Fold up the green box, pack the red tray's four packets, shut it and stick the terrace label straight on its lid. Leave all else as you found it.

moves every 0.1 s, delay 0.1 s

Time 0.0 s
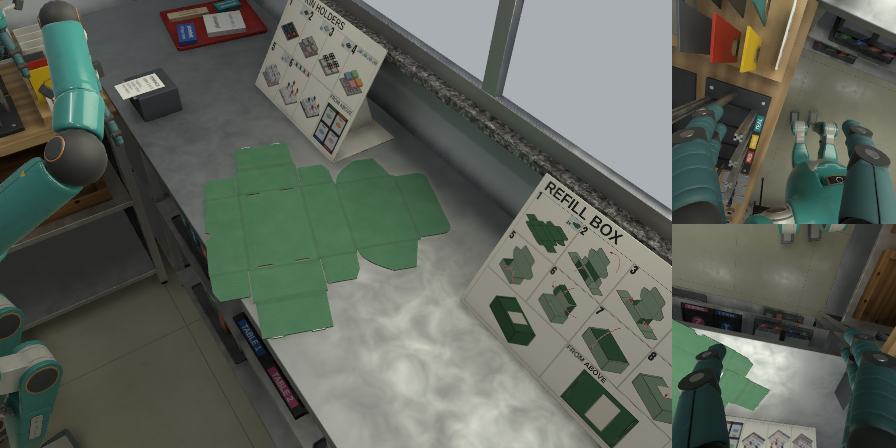C546 R376682503500600499426501568126t500425646i512574647m488574647e396648436 L306680567500600500573500432126t500575645i512426647m488426647e238652569

hold
B500499500
B500497499
B500494497
B500490496
B500486495
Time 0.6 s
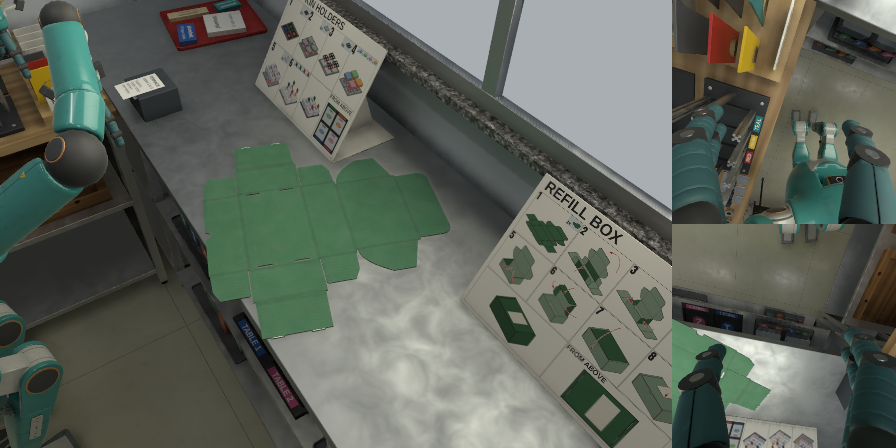C546 R377682502500600499427501568126t500425646i512574647m488574647e396648435 L308680566500600500573500432126t500575645i512426647m488426647e239652569

B500483494
B500480493
B500478491
B500475490
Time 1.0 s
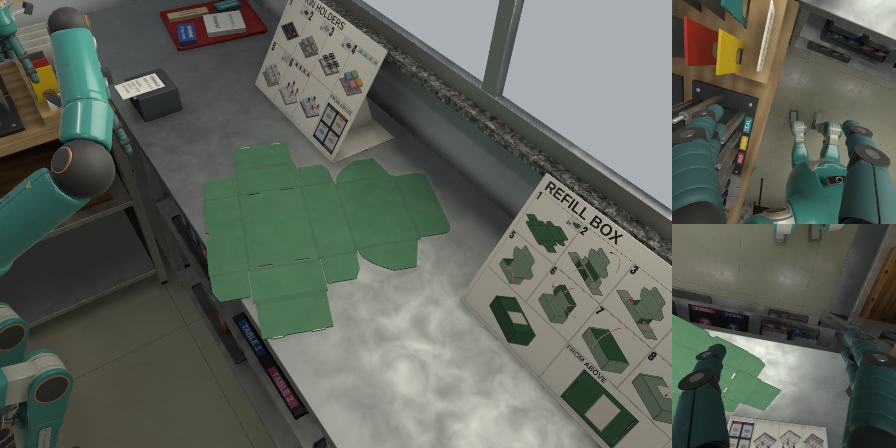C546 R384682496500600499428501569126t500425646i512574647m488574647e401648428 L315680560500600500572500431126t500575645i512426647m488426647e247652564

B499473489
B499470489
B500468488
B500466487
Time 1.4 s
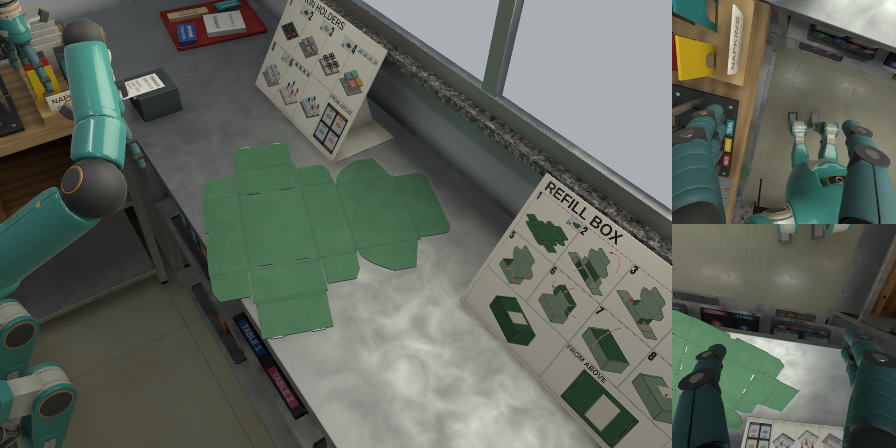C546 R394682484500600499430501571126t500425646i512574647m488574647e409648416 L327680551500600500570500428126t500575645i512426647m488426647e259652557

B500464487
B499463486
B499462485
B499461485
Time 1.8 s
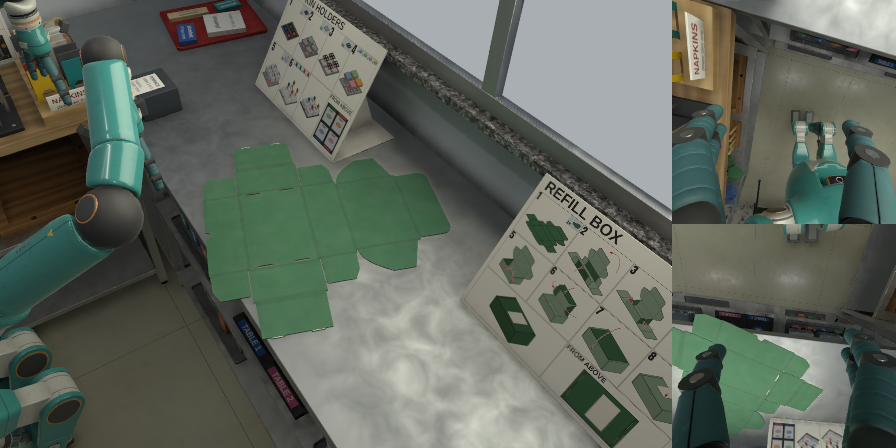C546 R407682468500600499433501574126t500425646i512574647m488574647e419648400 L343680538500600500567500426126t500575645i512426647m488426647e275652547

B500460485
B500460485
B500460485
B499461485
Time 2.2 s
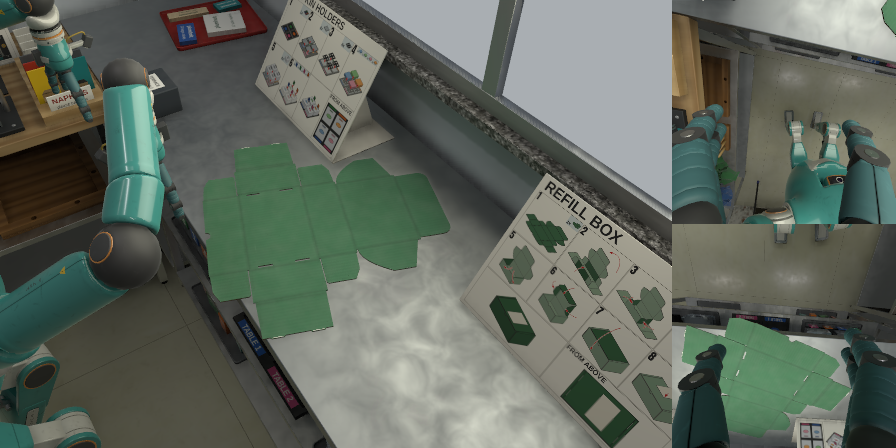C546 R420682450500600499436501577126t500425646i512574647m488574647e430648381 L359680523500600500563500423126t500575645i512426647m488426647e292652534

B499461485
B499462485
B500463486
B500464487
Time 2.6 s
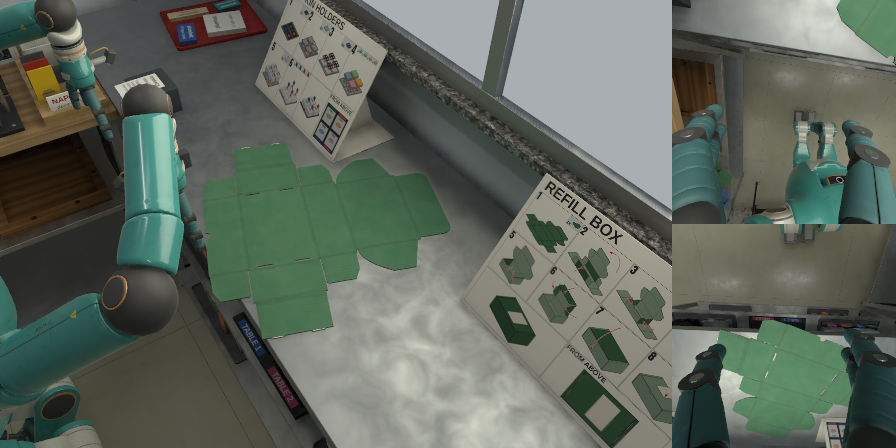C546 R432682432500600499440501580126t500425646i512574647m488574647e439648362 L375679507500600500560500420126t500575645i512426647m488426647e308652522

B500466487
B499468487
B499470488
B500472490
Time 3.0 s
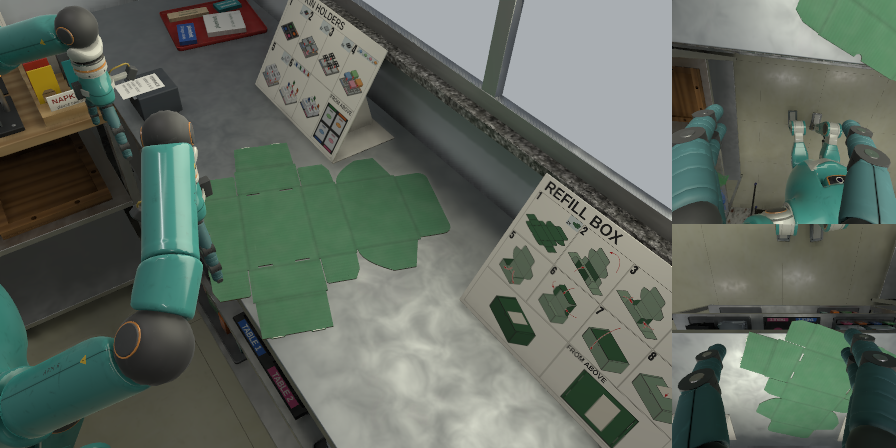C546 R443682415500600499443501582126t500425646i512574647m488574647e447648345 L388680492500600500557500418126t500575645i512426647m488426647e322652510

B500475491
B500477491
B500480492
B500483494
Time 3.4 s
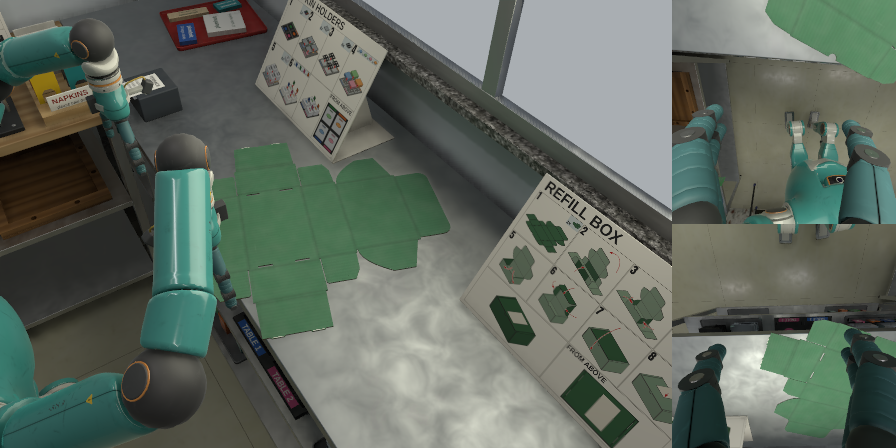C546 R450682402500600499445501584126t500425646i512574647m488574647e452648332 L398680481500600500554500416126t500575645i512426647m488426647e332652501

B500486495
B500490496
B500493497
hold
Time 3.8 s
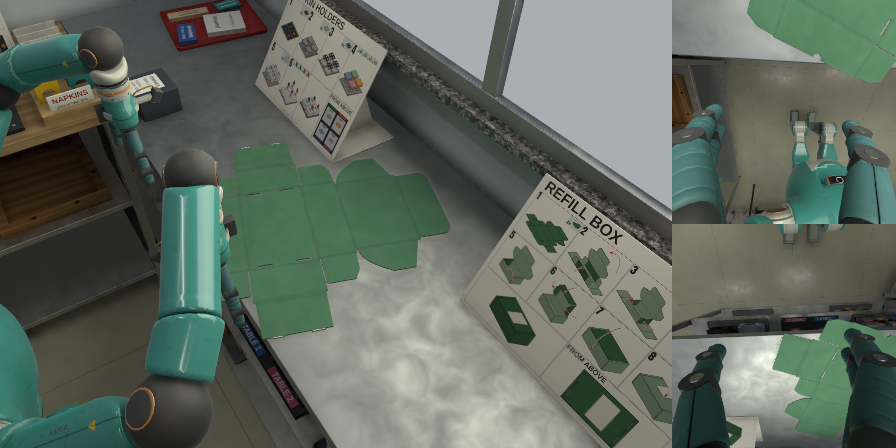C546 R454682395500600499447501585126t500425646i512574647m488574647e455648325 L403679475500600500553500415126t500575645i512426647m488426647e338652495

hold
hold
hold
R500496499e504503502 L500496499e503502502
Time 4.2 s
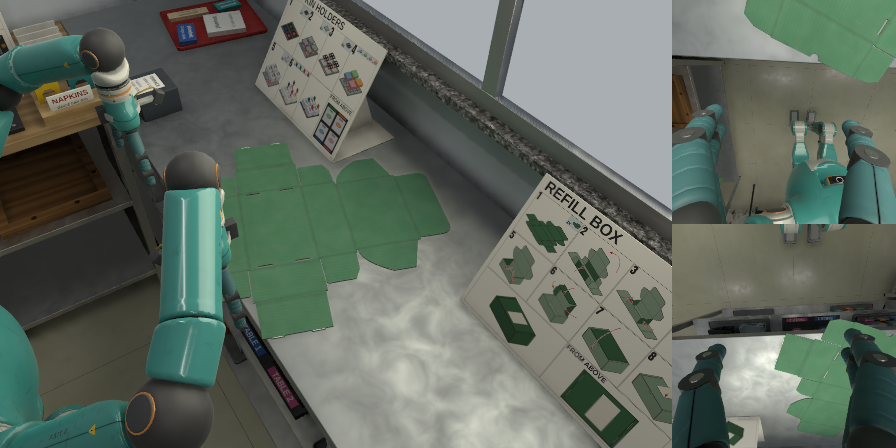C546 R454682394500600499447501585126t500425646i512574647m488574647e455648324 L404680474500600500553500415126t500575645i512426647m488426647e338652495

R499490499e507505505 L499490499e506501503
R499484500e507501507 L499484500e506497503
R499479500e505496507 L499479500e505489500
R499474500e503492508 L500474500e503481497
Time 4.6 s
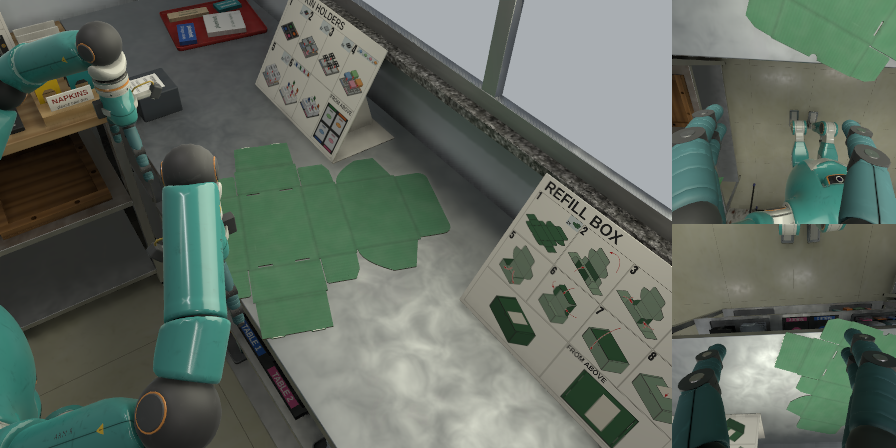C546 R454678394500600499447501585126t500425646i512574647m488574647e457649326 L403675474501600500553500415126t500575645i512426647m488426647e340651496

R500474499e501488507 L500473499501500500500e501478496
R500477500e498483503 L500476499e499477497
R500478500e497479500 L500478500e498478497
R500478500500500499500e496478499 L500478501e498478497
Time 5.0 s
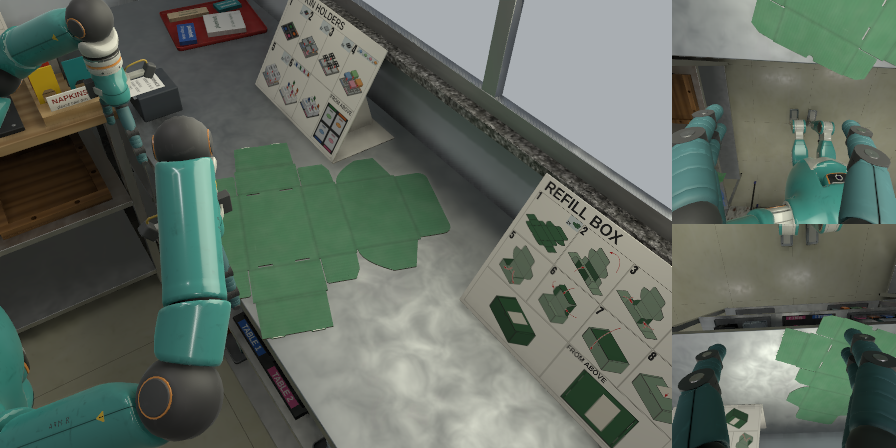C546 R454667394500600499447501585126t500425646i512574647m488574647e457644329 L403664473501600501553500415126t500575645i512426647m488426647e341642494

R500478500e496478499 L500479500e498479497
R500479500e496479500 L500479500e499480497
R500479500e497480500 L501479500e499480497
R500480500e497479499 L500479500e499480498
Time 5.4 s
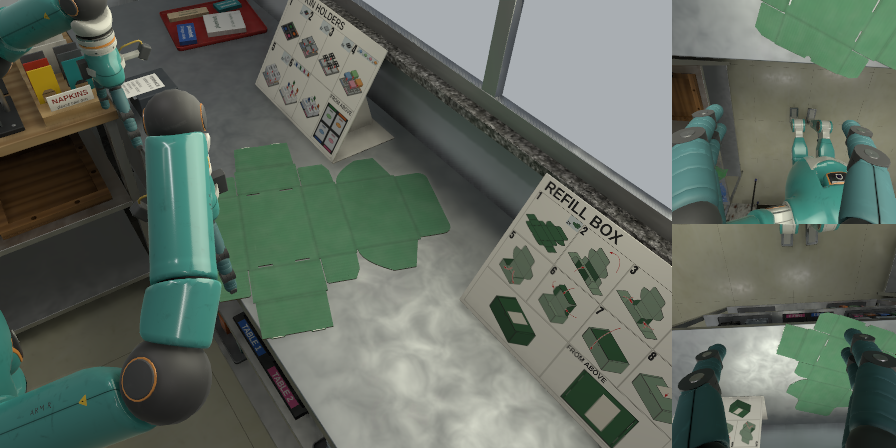C546 R454658394501600499447501585126t500425646i512574647m488574647e456634329 L403655474501600501553500415126t500575645i512426647m488426647e340633493

R500478500e496478499 L500478500e498478498
R500477500e496477500 L500477500e498478497
R501479500e496479500 L500479500e499479498
R501481501e497480499 L501481500e499480498
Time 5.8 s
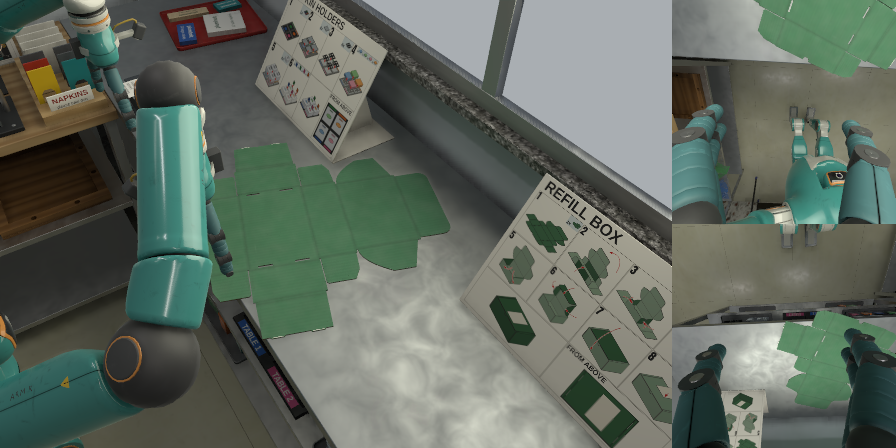C546 R454648394501600499447501585126t500425646i512574647m488574647e454625329 L403645474501600501553500415126t500575645i512426647m488426647e340623491

R501485501500500501500e497480498 L501485501e498481499
R500491501e498486498 L501491501e497486500
R501498501 L501498501499500500500
hold
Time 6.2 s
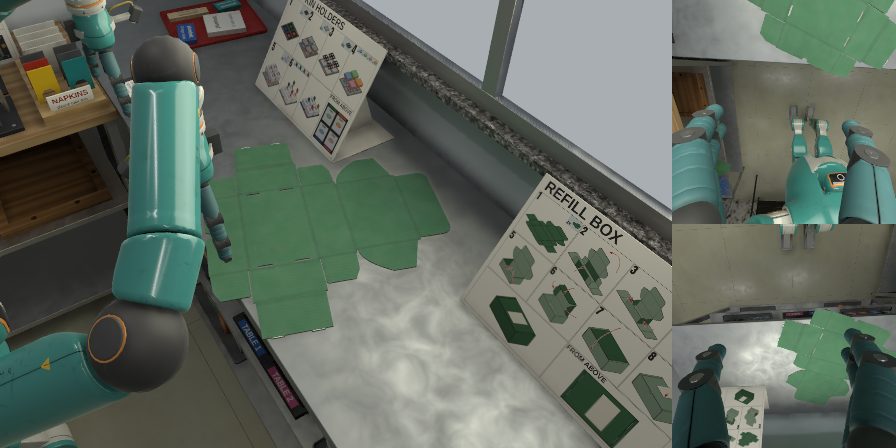C546 R454642394500600499447501585126t500425646i512574647m488574647e453617328 L404639474501600501553500415126t500575645i512426647m488426647e339615491

R501500500 L500500500
hold
hold
hold
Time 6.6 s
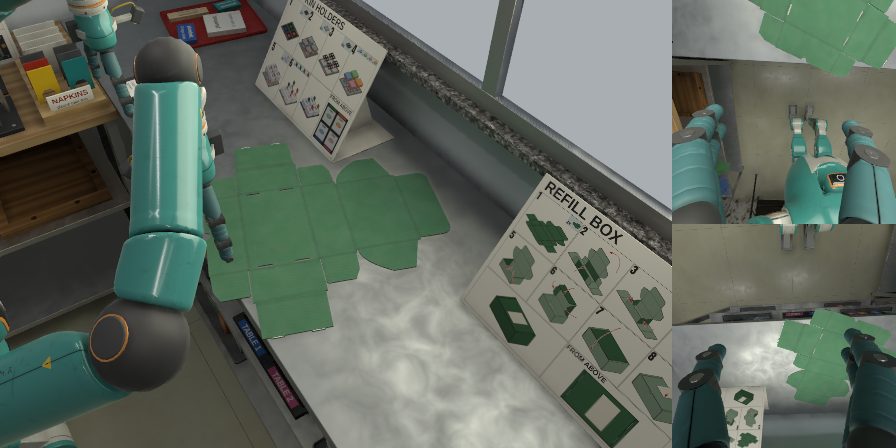C546 R455642394500600499447501585126t500425646i512574647m488574647e453617328 L404639474500600500553500415126t500575645i512426647m488426647e339616491

Lt500505498i500495498m500495498
Lt500514492i500486493m500486493
Lt500522484i500477486m500477486
Lt500522482i500477484m500477484
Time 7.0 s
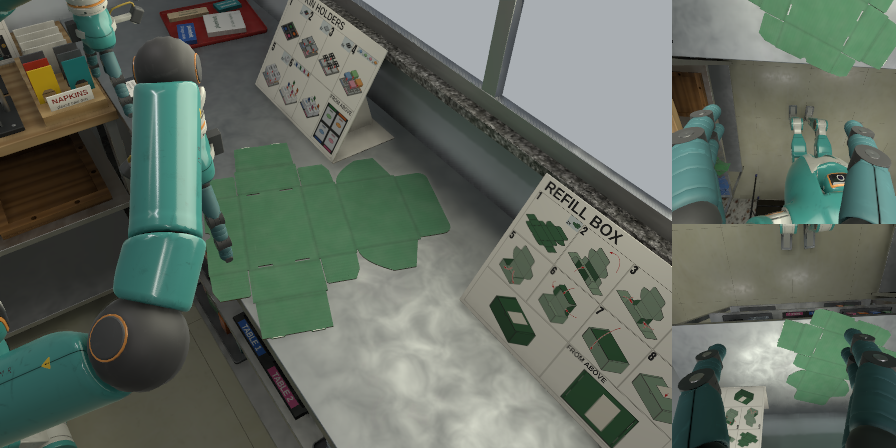C546 R455642394500600499447501585126t500425646i512574647m488574647e453617328 L404639474501600500553500415126t500580643i512421645m488421645e339616491

Li500483488m500483488
Li500491493m500491493
hold
hold
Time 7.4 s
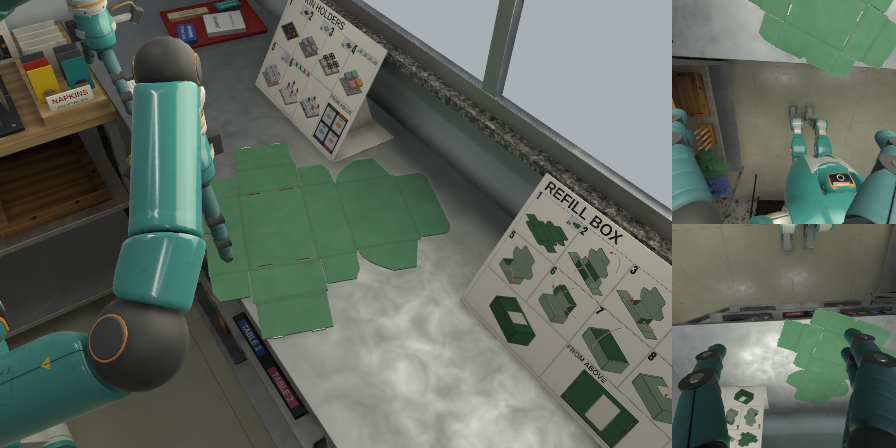C546 R454642394500600499447501585126t500425646i512574647m488574647e453617328 L404639474501600500553500415126t500601626i512398629m488398629e339616491

hold
L500501499
L501502497498501500500
L503504494496503500500
L505507490494504500500
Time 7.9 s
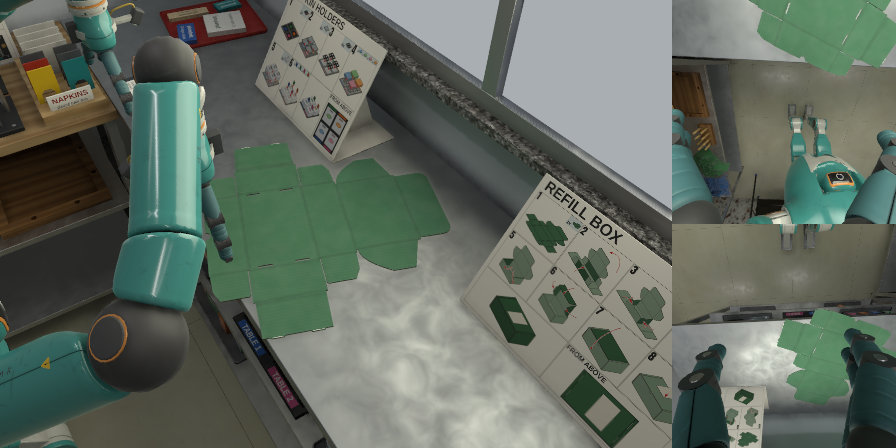C546 R454642394500600499447501585126t500425646i512574647m488574647e453617328 L404640473501600498552498415126t500602626i512398629m488398629e339616491

L506510486492505500500
L506511482490506500500
L506512478487507500500
L506513475484507499500
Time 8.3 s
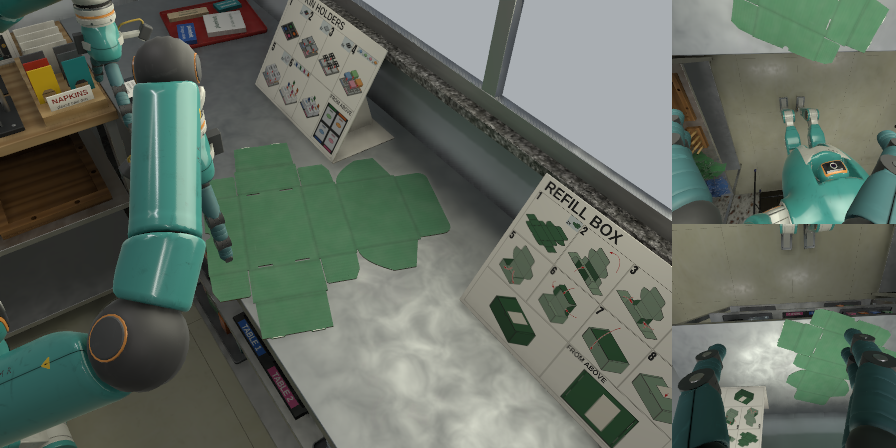C546 R454642394500600499447501585126t500425646i512574647m488574647e453617328 L406644466500599486545487411126t500602626i512398629m488398629e341619492

L507513472482507499500
L506512469480508499500
L505510466477508499500
L505507464475507499500e508524506
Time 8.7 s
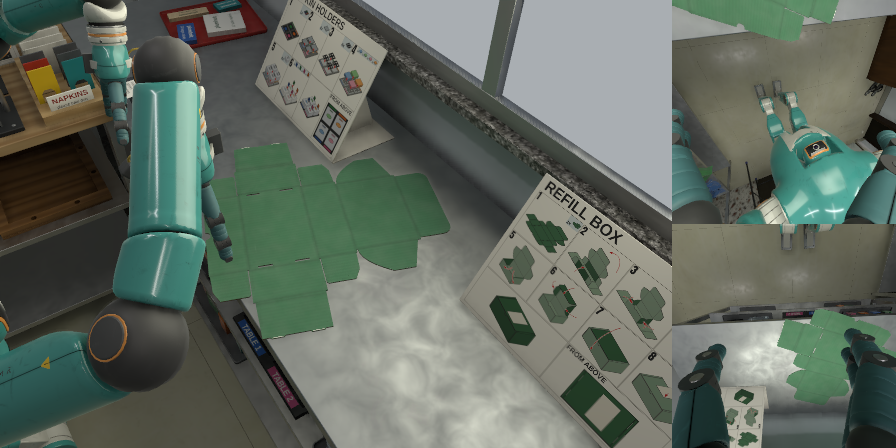C546 R454642394500600499447501585126t500425646i512574647m488574647e453617328 L409649453497591459534463414126t500602626i512398629m488398629e344625494

L504503463473506499500e508526506
L504499464470505499500e505530507
L503493466468503499500
L503488470466502500500
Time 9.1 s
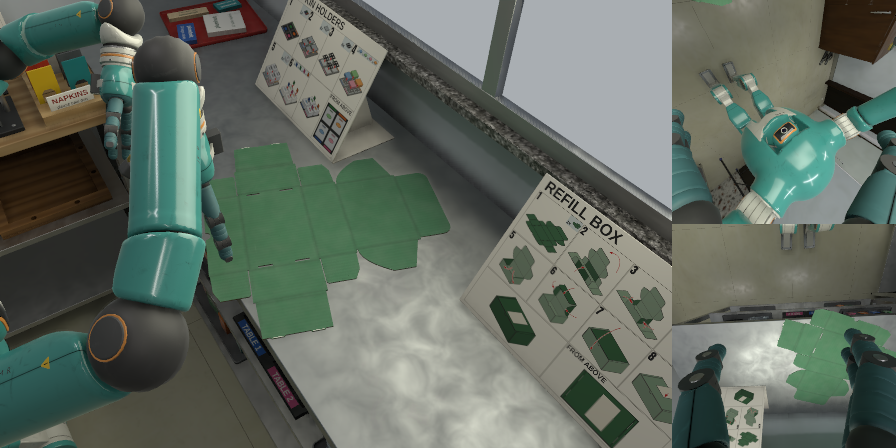C546 R454642394500600499447501585126t500425646i512574647m488574647e453617328 L410649436493567426527430434126t500602626i512398629m488398629e346635496

L504483475465500501500
L506478482463497502500
L508474490461495503500
L510471500460494505500
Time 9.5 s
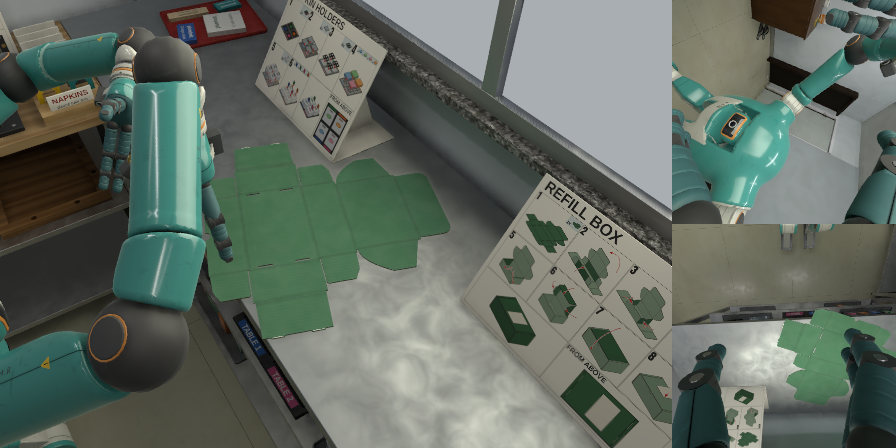C546 R455642394500600499447501585126t500425646i512574647m488574647e453617328 L412640426494521402529407478126t500602626i512398629m488398629e347649498

L513471511459492508500
L517473524459490510500
L520479537459488512500e485543499
L522487548459486515500e482542498
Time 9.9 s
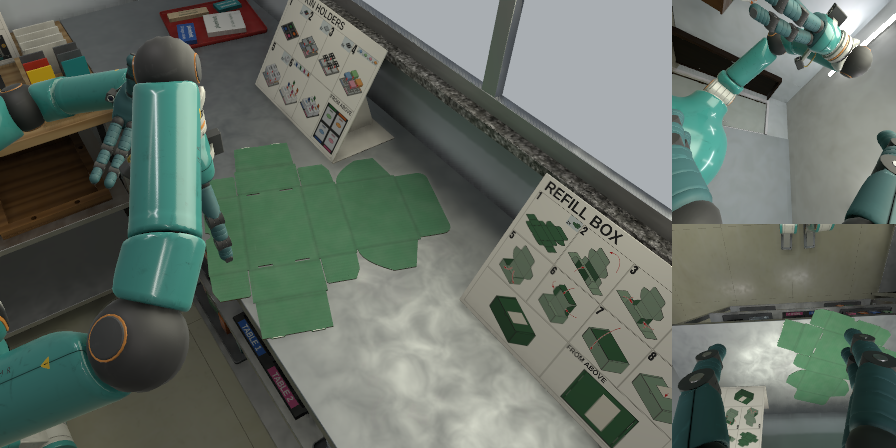C546 R454642394500600499447501585126t500425646i512574647m488574647e453617328 L419626433508463408540416537126t500602626i512398629m488398629e344667499

L524498559459486517500e478542496
L528509568460485520500e478540493
L538517568466484526500e482529494
L547518558476485530500e490509499
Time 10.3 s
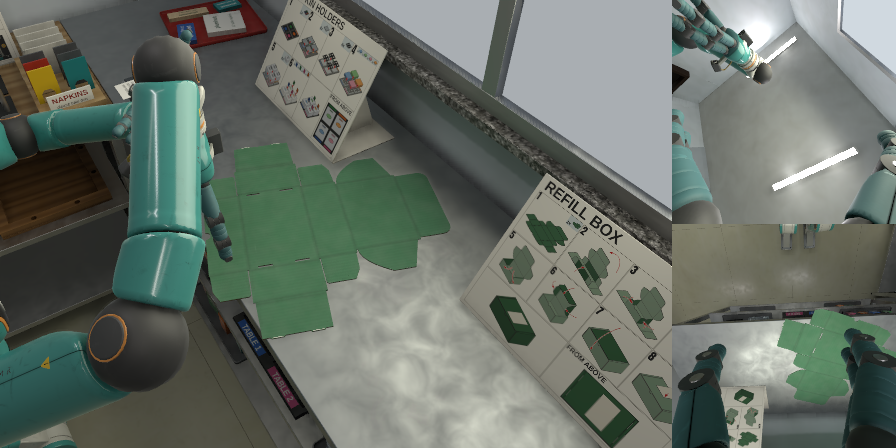C546 R454642394500600499447501585126t500425646i512574647m488574647e453617328 L431626460541426447543464583126t500602626i512398629m488398629e335684497

L551517547483487531500e499496502
L548520542486488531500e502490503
L542525540487490531500
L535530538487491531500
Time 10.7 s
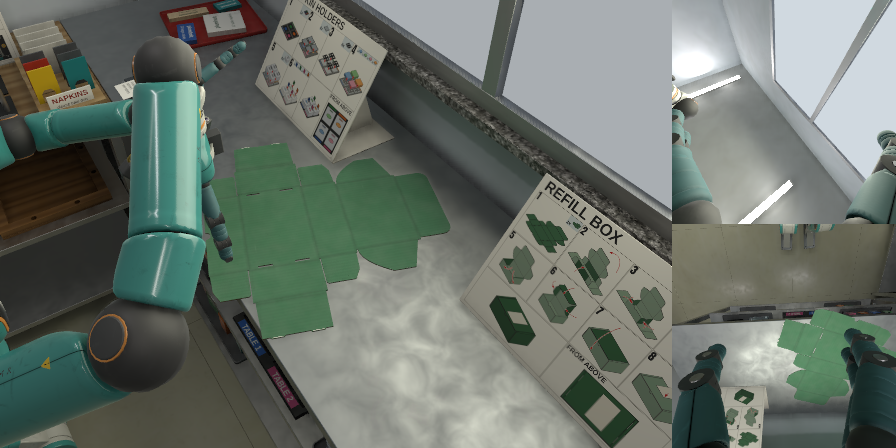C546 R455642394500600499447501585126t500425646i512574647m488574647e453617328 L453635480578443475534505594126t500602626i512398629m488398629e333684498

L529533536487491531500
L522536533487492530500
L514537529487493529500e502489503
L508539525487493529500
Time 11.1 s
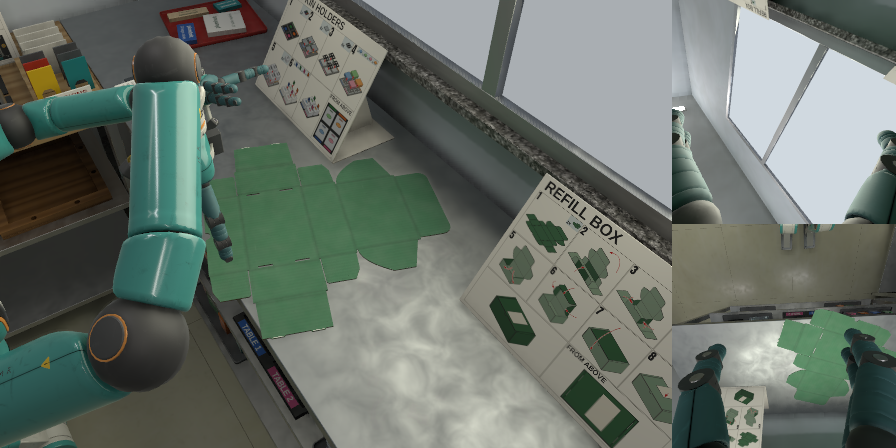C546 R454642394500600499447501585126t500425646i512574647m488574647e453617328 L465651496598480492514534593126t500602626i512398629m488398629e334679499

L502538520487495528500
L496537517487495527500e501488503
L490535513488496526500e501490502
L487534508488497525500e501492501
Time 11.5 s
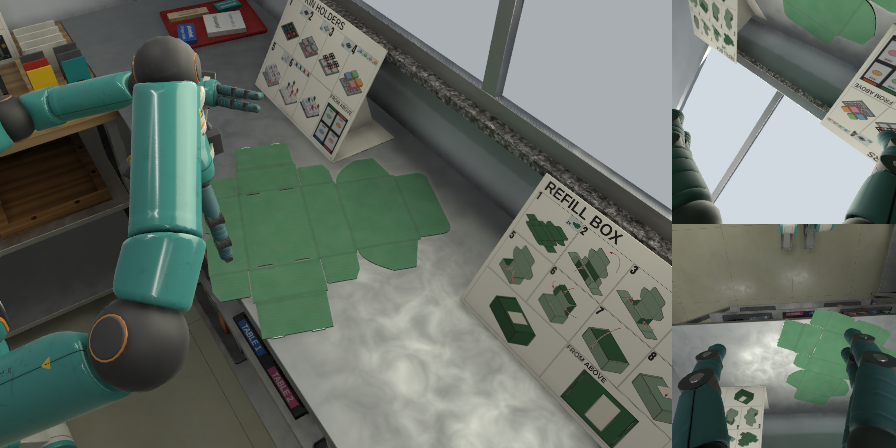C546 R454642394500600499447501585126t500425646i512574647m488574647e453617328 L465668504598520500490552585126t500602626i512398629m488398629e335674500

L484529505489498524500e501488502
L481528503490498523500e501490502
L480525501492499522500
L482524499495501521500
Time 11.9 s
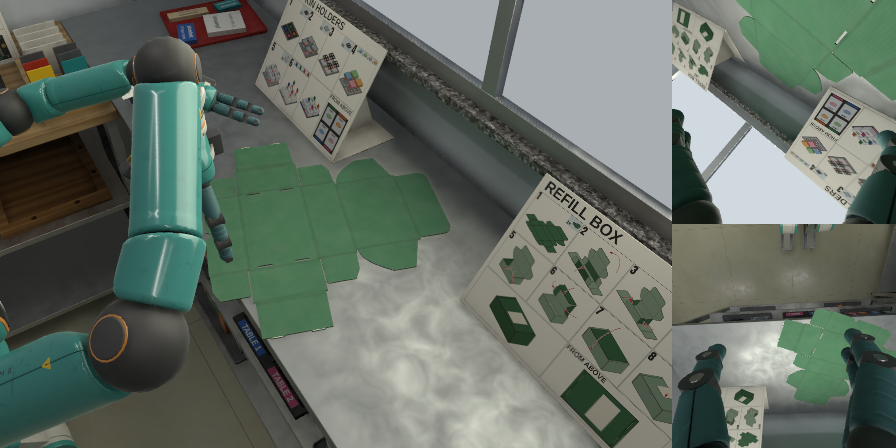C546 R455642394500600499447501585126t500425646i512574647m488574647e453617328 L457681506586551497468557576126t500602626i512398629m488398629e335671501

L485525500500502521500
L487523501503503520500
L487521502505504519500
L487518503505504518500
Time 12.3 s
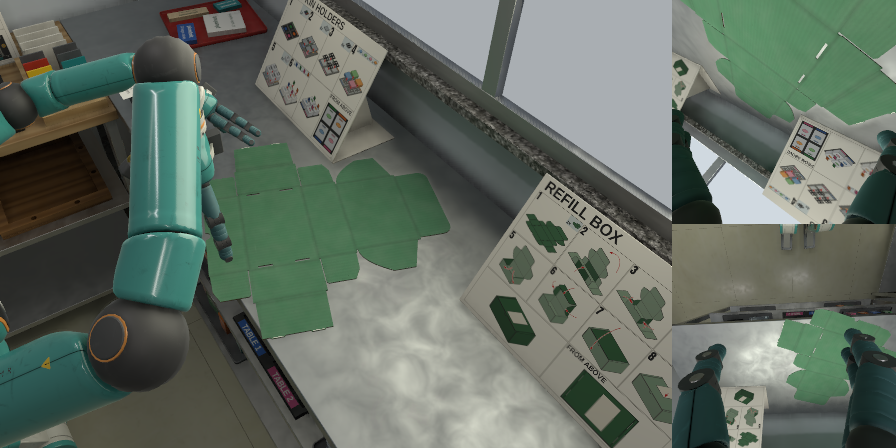C546 R454642394500600499447501585126t500425646i512574647m488574647e453617328 L450692506567574495455545577126t500602626i512398629m488398629e338667501

L487514504505504516500e512488498
L488510504504504514500
L489507503503503512500
L491506502503502510500
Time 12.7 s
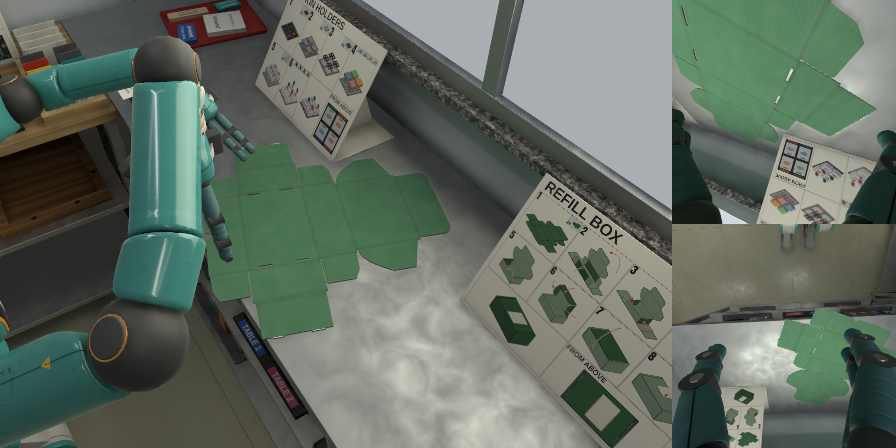C546 R454642394500600499447501585126t500425646i512574647m488574647e453617328 L445698508548587497452529583126t500602626i512398629m488398629e343663500

L493504502502502508500
L494503502502501506500
L496502501501501503500
hold
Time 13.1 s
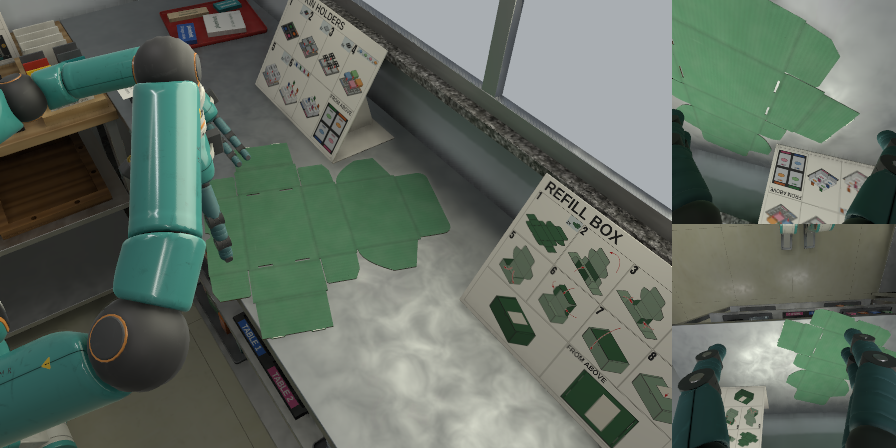C546 R454642394500600499447501585126t500425646i512574647m488574647e453617328 L441700508539592499451521584126t500602626i512398629m488398629e346661499

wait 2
Rt500498499i500502499m500502499
Rt500491495i500509496m500509496
Rt500482488i500519489m500519489
Rt500476482i500525484m500525484
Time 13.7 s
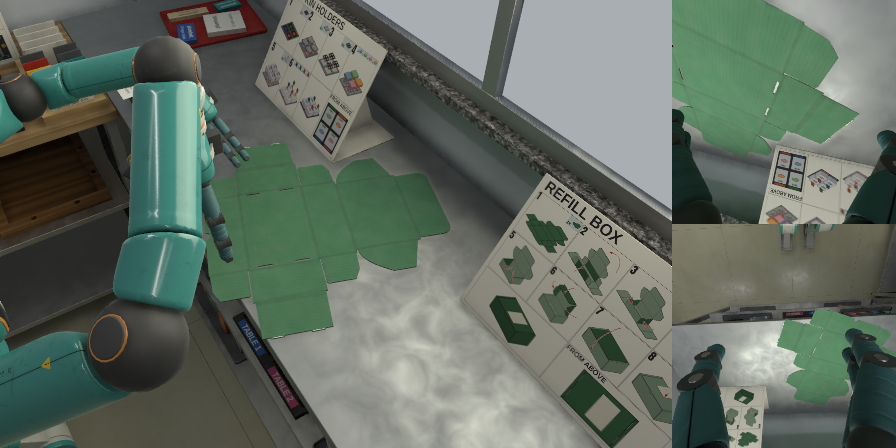C546 R454642394500600499447501585126t500423644i512576646m488576646e453617328 L441700508539592499451521585126t500602626i512398629m488398629e346661499

Rt500480484i500521485m500521485
Rt500489490
hold
hold
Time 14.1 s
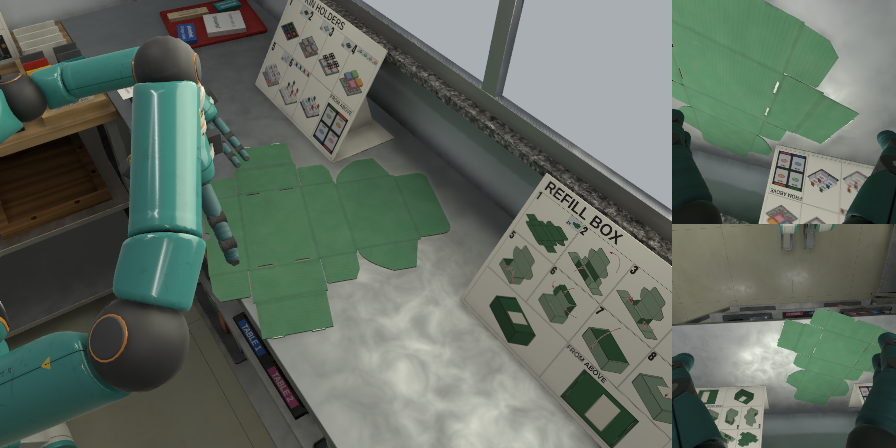C546 R454642394500600499447501585126t500399627i512600630m488600630e453617328 L441700508539592499451521585126t500602626i512398629m488398629e346661499

hold
R500508505501500499500e499497499
R500517512501500497500i500501499m500501499e498496500
R500529521502500495500e498496503
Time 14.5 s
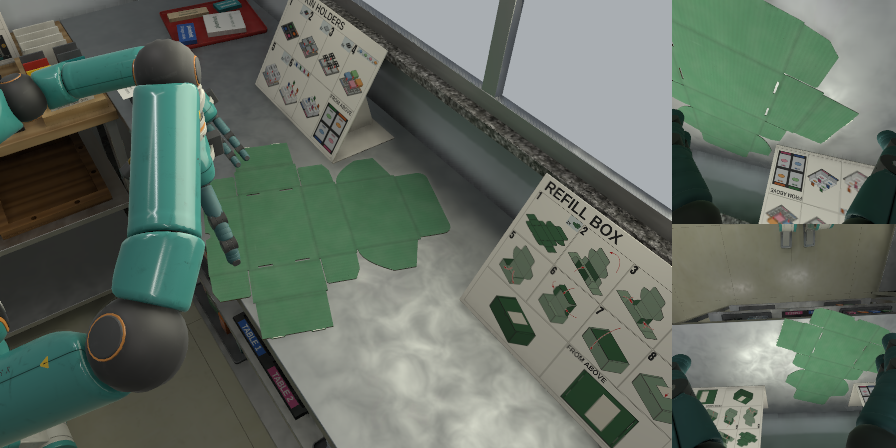C546 R455644396501600500447501585126t500399626i512601629m488601629e453617328 L441700508539592499451521585126t500602626i512398629m488398629e346661499

R500539528503500493500e500502508
R501545532504500492500e503509513 L500500501
R501547534505500491500t500501501i500501500m500501500
R500547534505499491500i500501500m500501500
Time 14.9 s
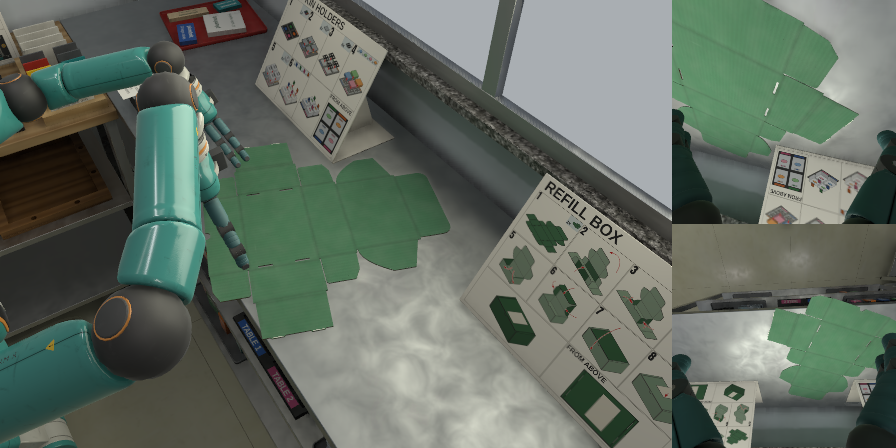C546 R455661408512599504447503585126t500399626i512601629m488601629e453618332 L441700509539592499451521585126t500602626i512398629m488398629e346661499

R500548534505499492500i500499500m500499500
R501548534505500492500
R501548534505500491500i500500499m500500499e500518526
R500546533504500491500i500500501m500500501e498517526
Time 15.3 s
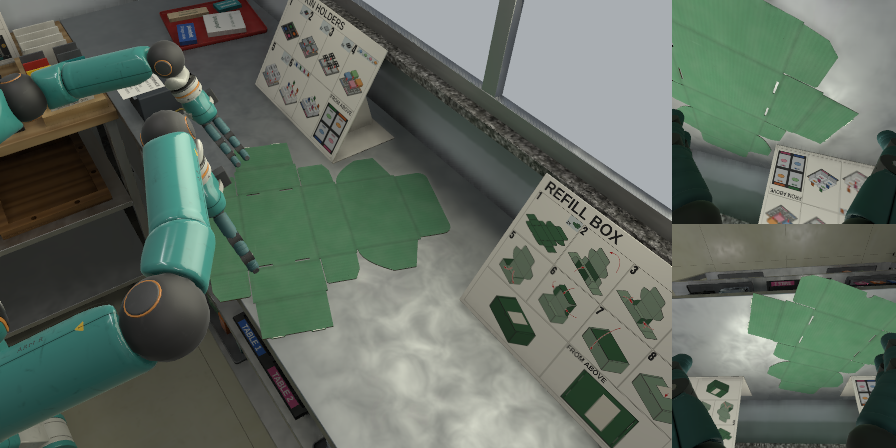C546 R456682422524597510447504585126t500399627i512599631m488599631e455626342 L441700509539592499451521585126t500602626i512398629m488398629e346661499

R500543530504499492500i500501499m500501499e497519528
R500534523503500494500
R501523516503500496500
R501511508
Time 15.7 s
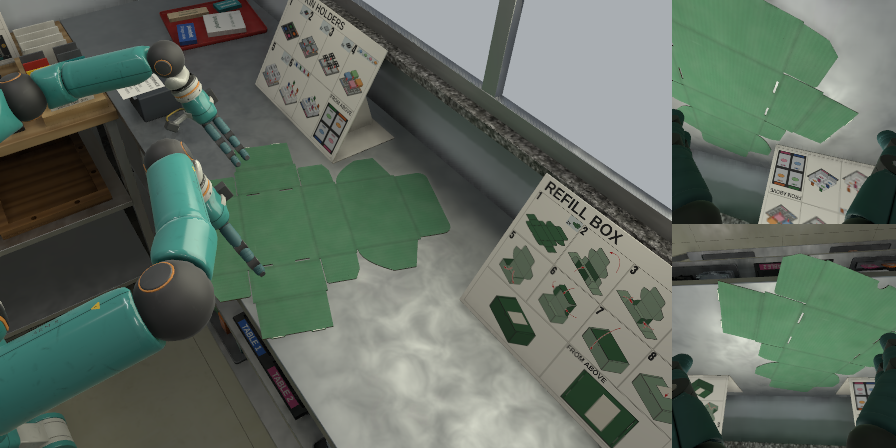C546 R456698434534593515447506585126t500399627i512599631m488599631e454633353 L441700509539592499451521585126t500602626i512398629m488398629e346661499

R500503502501500499500
hold
hold
R509507502501500500500 L509507502503499499500
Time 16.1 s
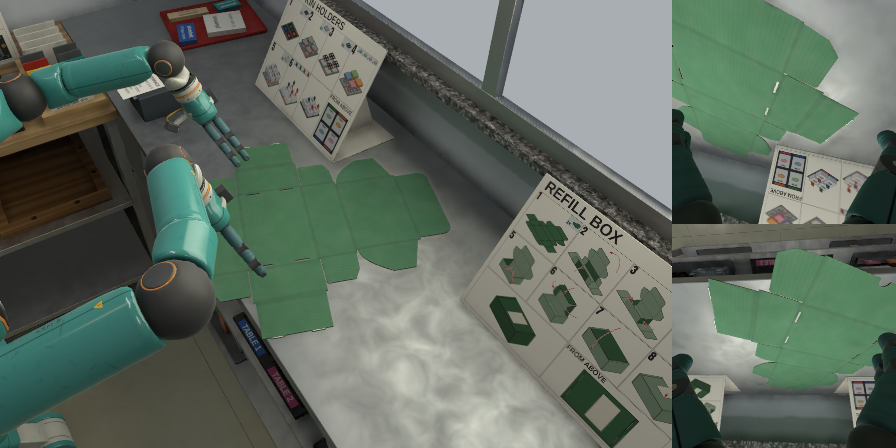C546 R456700435535592516447505585126t500399627i512599631m488599631e453635354 L441700509539592499451521585126t500602626i512398629m488398629e346661499

R519516505502499500500 L519515504506499497500t500500501
R533528509504499501500 L533526507509498494500t500499501i500501501m500501501
R542536512506499502500 L543533510512498492500t500499500i500501500m500501500
R545540513506499502500e504528501 L547538510513498491500t500497502i500502502m500502502
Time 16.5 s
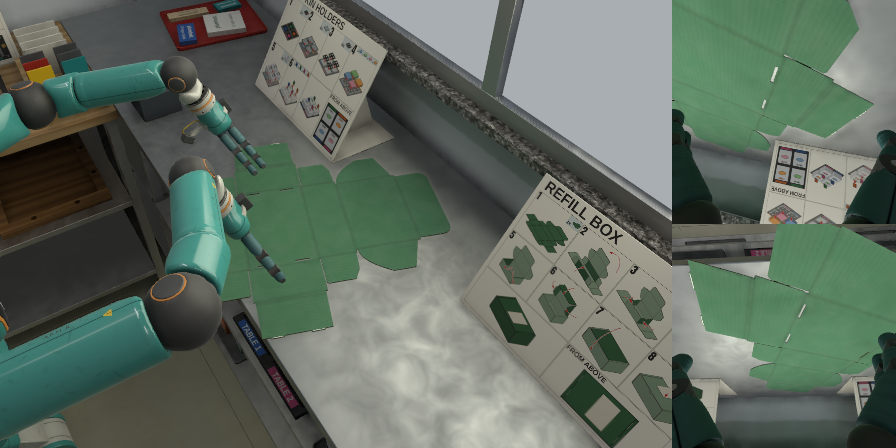C546 R466708438534592520447501585126t500399627i512599631m488599631e455640354 L451708511544589509451516585126t500601626i512398629m488398629e350664497

R542538512506499501500 L544537509512498492500t500500501i500500499m500500499
R532533509 L532533507509498494500t500500501i500501501m500501501
R521529505503500500500 L521527505506499496500i500501500m500501500
R512525503 L511525503e511509490
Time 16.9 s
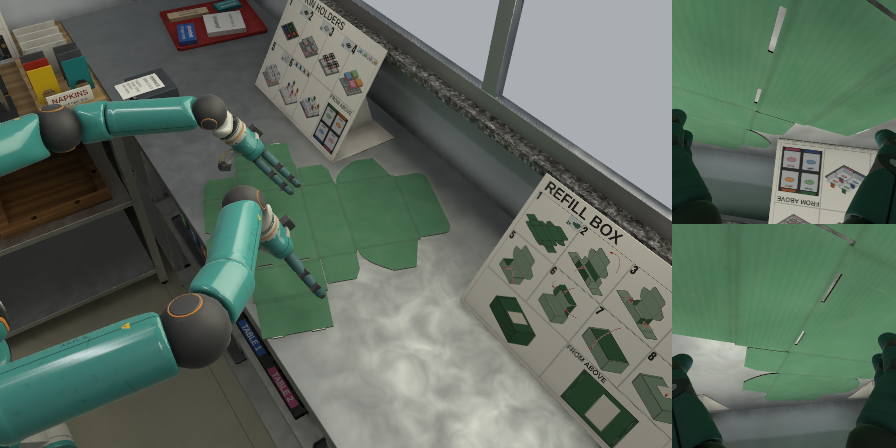C546 R481724443532591526446495584126t500399627i512599631m488599631e456652355 L468722515552582522450508586126t500601627i512399630m488399630e363672489

R507522502 L507523502501499499500e508507492
R504517502 L504517501
R503512501 L503512501
R502505500 L501508501
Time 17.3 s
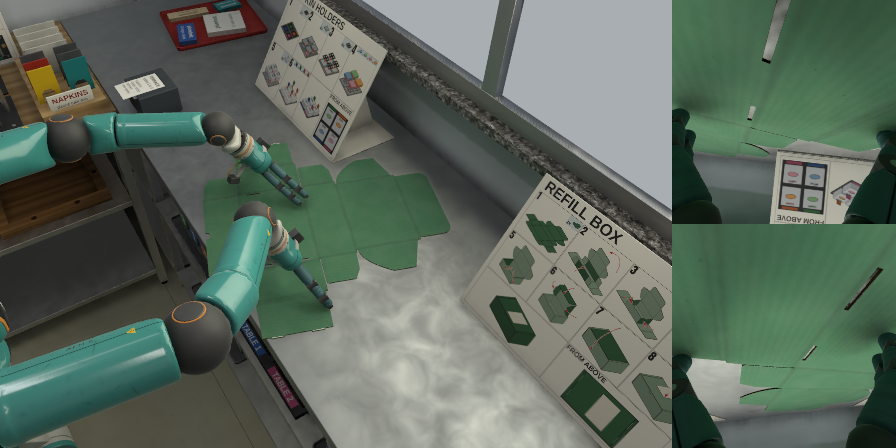C546 R484732444532591527446494584126t500399626i512599631m488599631e455659357 L471730515553581525449507586126t500602626i512401631m488401631e367676485

hold
Rt500502502 Lt500497502
hold
R502504499 L499505501t500496503i500498499
R502504497 L497506498
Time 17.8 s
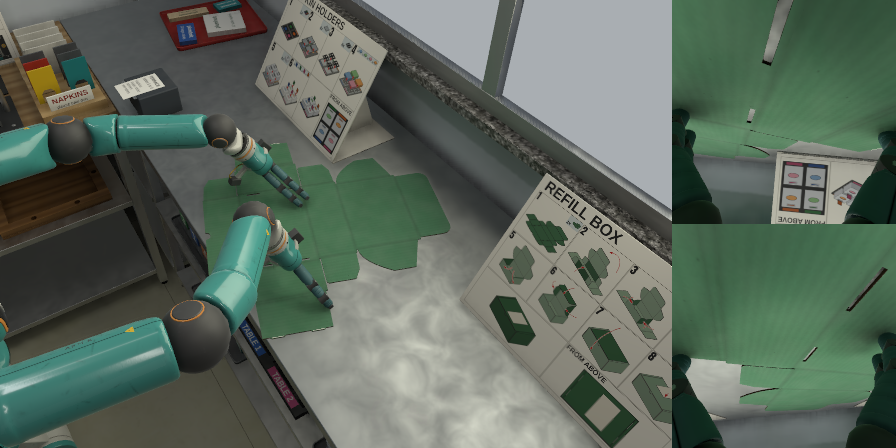C546 R484732444533591526446495584126t500398626i512599631m488599631e455659357 L471730515552581526449506586126t500602625i512401631m488401631e368676484

R502505495t500503503 L494506494497501500500t500496504i500498499
R503505492501500502500 L491506489497500501500t500495504i500500499
R503504489501500503500 L489507485496499502500i500501500
R503504486501500503500 L486506481496499503500
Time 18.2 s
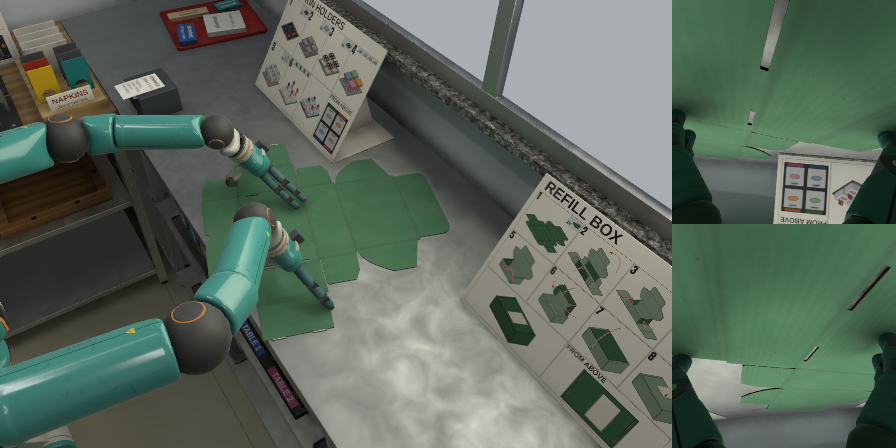C546 R485732442533591526446496584126t500399627i512599631m488599631e455659356 L469730513552582526450505586126t500602626i512399629m488401631e366676486

R503504484501500503500t500503502 L483507477496499504500t500494505
R503504484501500503500 L482507476496500504500
R503504484501500503500 L482507475496500504500t500494505
R503504485501500503500 L482507475497500504500
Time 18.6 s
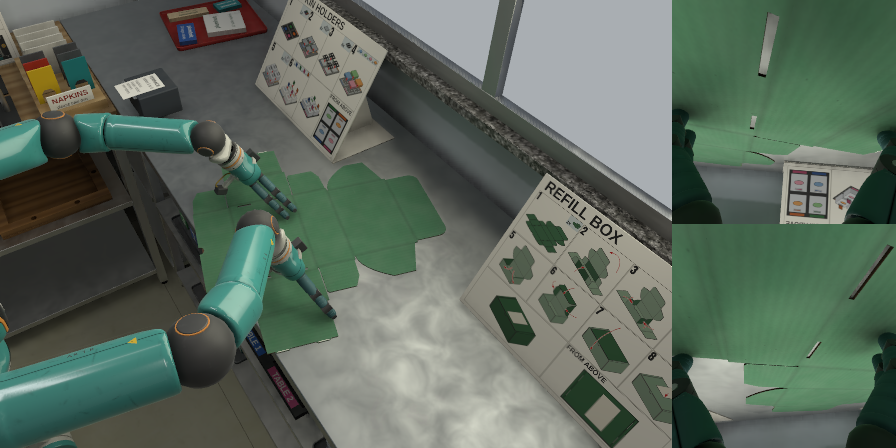C546 R486732436531592525445496584126t500400627i512599631m488599631e457658351 L463731505547585524449505586126t500602626i512401631m488401631e361676489

R503504485501500503500e505497484 L482507474497500504500t500493505i500498499
R502504485501501503500t500503503 L481507474496500504500
R502504485501501503500 L482507474496500504500
R502504485501500503500 L482507474496500504500
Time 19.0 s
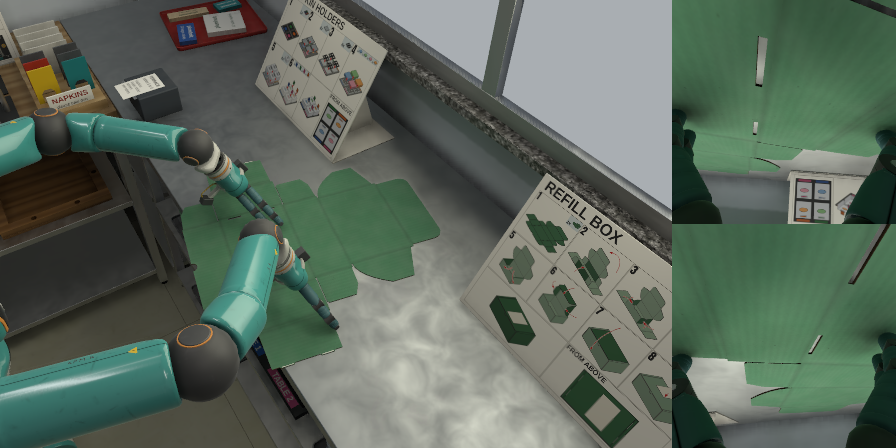C546 R487732430530592525445495584126t500399626i512599631m488599631e459656346 L456731494543588522448504585126t500601626i512398629m488401631e357676492

R502504485501500503500 L482506474496500503500t500494505
R502504486 L482506473495500503500t500494505i500502501
R501504486500501503500t500504503 L482506473495500503500i500503502e494500503
R501504486 L482505473495500503500t500493506
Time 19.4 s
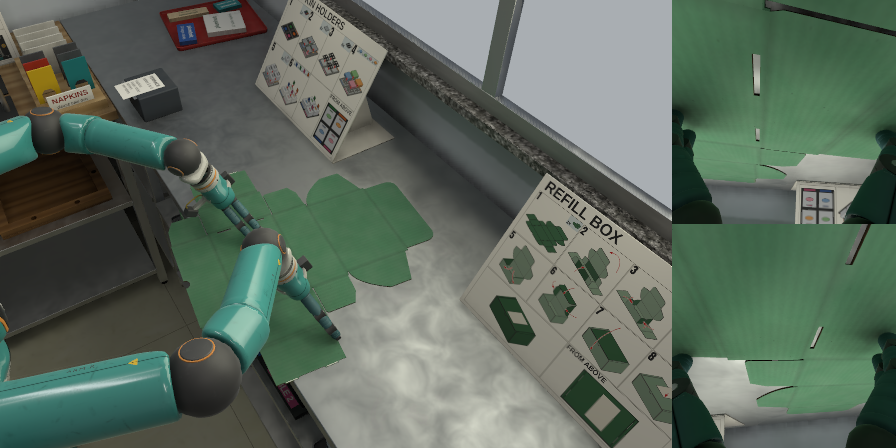C546 R487732425528593524445495584126t500399627i512599631m488599631e460656340 L449731484538590520448503586126t500601626i512398629m488401631e354677493

R501504486 L482505473495500503500
R501504486501500502500 L483505472495500503500
R501504486t500503503 L483505472495500503500
R500504487501500503500 L486505476495499502500
